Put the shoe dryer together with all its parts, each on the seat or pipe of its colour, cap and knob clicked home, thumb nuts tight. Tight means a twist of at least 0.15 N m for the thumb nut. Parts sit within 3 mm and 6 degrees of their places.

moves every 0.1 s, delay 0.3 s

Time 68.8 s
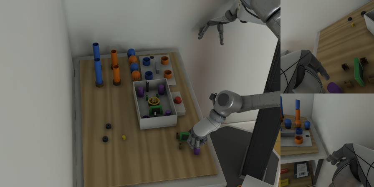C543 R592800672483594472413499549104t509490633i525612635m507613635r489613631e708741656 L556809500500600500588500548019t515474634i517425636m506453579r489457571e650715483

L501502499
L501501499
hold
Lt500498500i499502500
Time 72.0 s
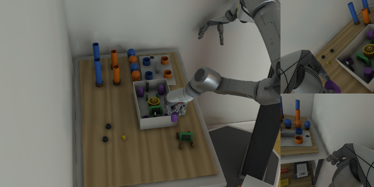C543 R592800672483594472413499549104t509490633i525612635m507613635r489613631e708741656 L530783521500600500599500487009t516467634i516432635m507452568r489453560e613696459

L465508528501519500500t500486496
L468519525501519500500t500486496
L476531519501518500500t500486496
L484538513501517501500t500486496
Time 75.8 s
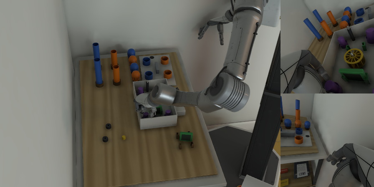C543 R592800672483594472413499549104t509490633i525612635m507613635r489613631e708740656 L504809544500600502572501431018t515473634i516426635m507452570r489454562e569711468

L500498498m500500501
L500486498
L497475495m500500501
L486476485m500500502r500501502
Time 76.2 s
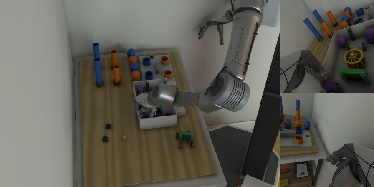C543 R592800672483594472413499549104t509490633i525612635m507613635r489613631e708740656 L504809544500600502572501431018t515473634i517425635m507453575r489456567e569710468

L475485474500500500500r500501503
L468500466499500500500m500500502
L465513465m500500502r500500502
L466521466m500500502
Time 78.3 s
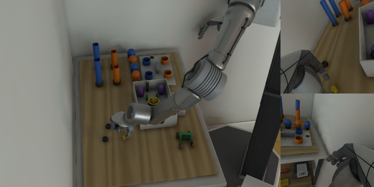C543 R592800672483594472413499549104t509490633i525612635m507613635r489613631e708740656 L480814520500600500572500431017t515473634i517426636m507453580r489457571e551702472

L501507499i500505500
L500505499t500497500i500506500
Lt500497500i500506500
Lt501497500i501506500
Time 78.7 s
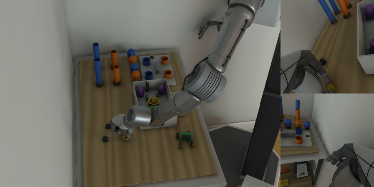C543 R592800672483594472413499549104t509490633i525612635m507613635r489613631e708740656 L480818520500600499572500431009t516468634i517431636m507453580r489457571e551705473

Lt501496500i501506500
Lt500495499i501506498
Lt501489497i502512495m500500497r500500497
L502500499t502483494i503517492
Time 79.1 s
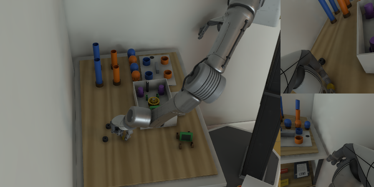C543 R592800672483594472413499549104t509490633i525612635m507613635r489613631e708740656 L479818520500600499572500431004t516466634i517437636m507453580r489457571e551706474

L502492499500498500500t502483494m500500496r500500497
L502481500500497500500t502482494i503517494m500500497r500500497
L505472505501496500500t502483494m500500497r500500497
L509467511501494500500t502483495m500500497r500500497
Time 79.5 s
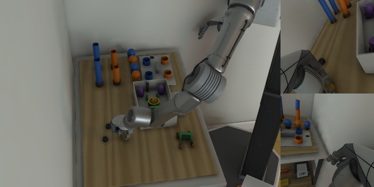C543 R592800672483594472413499549104t509490633i525612635m507613635r489613631e708740656 L480818520500600499572500431002t516465634i517439635m507453577r489457568e551706474

L516467519500493500500t501484495m500500497r500499497
L521470527500492500500t501484495m500500497r500499497e516497492
L525476532501492500500t502483495m500500497r500499497e515505496
L527481536501492500500t502483495m500500497
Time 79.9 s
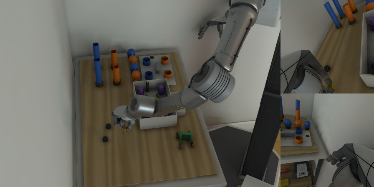C543 R592800672483594472413499549104t509490633i525612635m507613635r489613631e708740656 L482805524500600499577500437002t516464634i518439636m507453573r489457565e556700469

L529487538501491500500t502483495m500499497r500499498
L529490538500491500500t502483494
L529493538500492499500
L529495539501492499500t502483494m500499499r500499499
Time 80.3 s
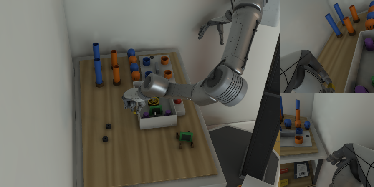C543 R592800672483594472413499549104t509490633i525612635m507613635r489613631e708740656 L493795538500600500585500447002t516464634i518438636m507453570r489455562e565702466

L528498537501492500500e508537519
L526500534500493500500
L520506526500495500500
L514510517500496500500
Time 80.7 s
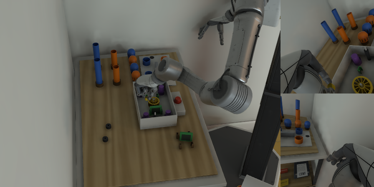C543 R592800672483594472413499549104t509490633i525612635m507613635r489613631e708740656 L506792556500600500591500458003t516464634i518438636m507451568r489454560e572715470

L508508508
hold
hold
hold
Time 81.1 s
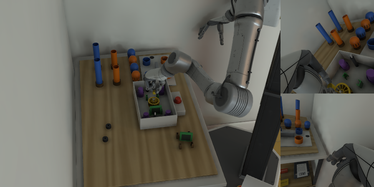C543 R592800672483594472413499549104t509490633i525612635m507613635r489613631e708740656 L513794566500600500594500466003t516464634i518438636m507451568r489454560e576728478

hold
hold
L500500498
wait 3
L501508499500499501500
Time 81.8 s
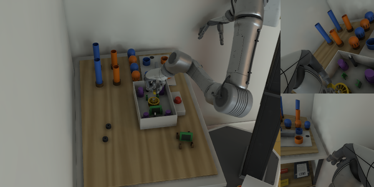C543 R592800672483594472413499549104t509490633i525612635m507613635r489613631e708740656 L513795566500600500594500466003t516464634i518438636m507451568r489454560e577729478

L501515499500499503500
L501518499499500504500
L501517499499500504500
L500514499
L500510499
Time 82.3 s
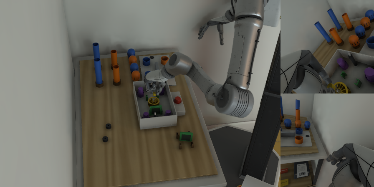C543 R592800672483594472413499549104t509490633i525612635m507613635r489613631e708740656 L513798566498600500594502466003t516464634i518438636m507451568r489454560e579731480

L500510498
L501511498
L501508499
hold
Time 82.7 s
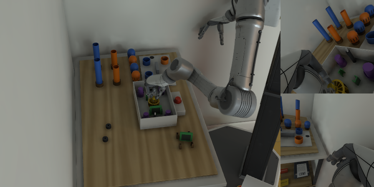C543 R592800672483594472413499549104t509490633i525612635m507613635r489613631e708740656 L513804566495600499594504466003t516464634i518438636m507451568r489454560e582735482

L501503498
hold
Lt503488496i501514495
L501501498t501496499i500505499e494500501
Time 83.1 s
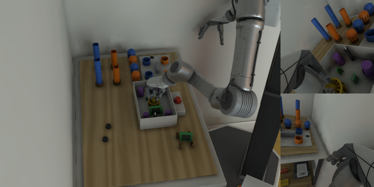C543 R592800672483594472413499549104t509490633i525612635m507613635r489613631e708740656 L513806566495600499594505466003t516464634i518438636m507451568r489454560e583736483

L501500498t500501500i501500500
L500500498i501499500
Lt500501500
Li500499500
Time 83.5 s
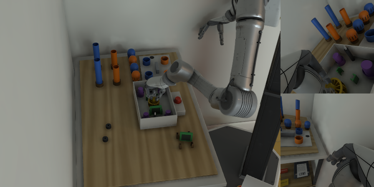C543 R592800672483594472413499549104t509490633i525612635m507613635r489613631e708741656 L513806566495600499594505466003t516464634i517438636m507451567r489454560e582736483

L501499499t500502500i500497500
L501492499t499505500i499493499m500502503r500501503
L499487499t499505500i498494499m500501505r500503506
L491490501t499503500m500501508r500503507
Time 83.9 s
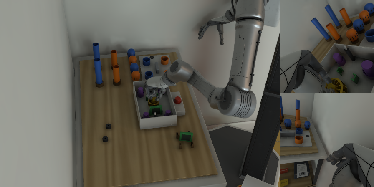C543 R592800672483594472413499549104t509490633i525612635m507613635r489613631e708741656 L513806566495600499594504466006t516466634i518436636m507451567r489454560e582735483

L484497503t500499500i499499500m500500507r500502507
L487502502r500500505
L496504500i500501500r500499504
L501505498m499500502
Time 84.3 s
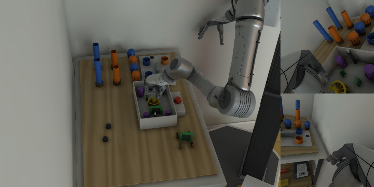C543 R592800672483594472413499549104t509490633i525612635m507613635r489613631e708740656 L511802567495600499594505466013t515471634i517430635m507453572r489457565e580734482

L501507498m499500502r500500501
L501509499m500500502
L500511499t500501501m500500502
L500514498
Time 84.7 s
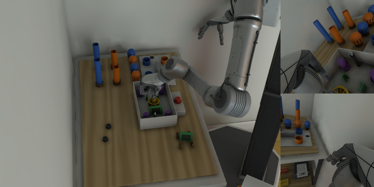C543 R592800672483594472413499549104t509490633i525612635m507613635r489613631e708740656 L508803568495600499594504466011t515468634i516430635m507453577r489456571e578735483

L501515498
L501509498
L501502498t500501502
L500493498e498499499
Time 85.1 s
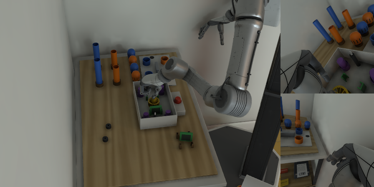C543 R592800672483594472413499549104t509490633i525612635m507613635r489613631e708741656 L508803568495600499594504466011t516468633i517430635m507453580r489457571e577735484

L501486498e495495497
L502487499
Lt500500499
hold
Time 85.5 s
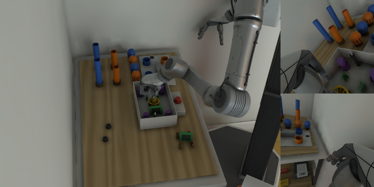C543 R591800672483594472413499549104t509490633i525612635m507613635r489613631e708741656 L508802567496600498594503466011t515469635i517430635m507453580r489457571e577734483

hold
hold
hold
L508500488501498500500t500503500i500497500
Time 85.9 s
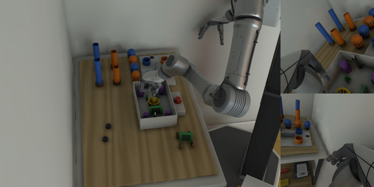C543 R592800672483594472413499549104t509490633i525612635m507613635r489613631e708740656 L508799568495600499594504466011t515469635i517430635m507453580r489457571e576733482

L517500477501497499500t499507500i500493500
L524500468500496499500t499510500i500490500
L527501464500495499500t498511500i499489500
L529501461500494499500t498511500i499489500e531481481
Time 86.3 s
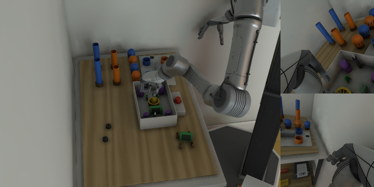C543 R592800672483594472413499549104t509490633i525612635m507613635r489613631e708740656 L509799566495600499594504467012t515469634i517429635m507453580r489457571e578732481

L530501460500494499500t498511500i499489500e532478482
L530501459501494499500t498511500i500489500e534476484
L530501459501494499500e535476486
L531502459500494499500e535476489
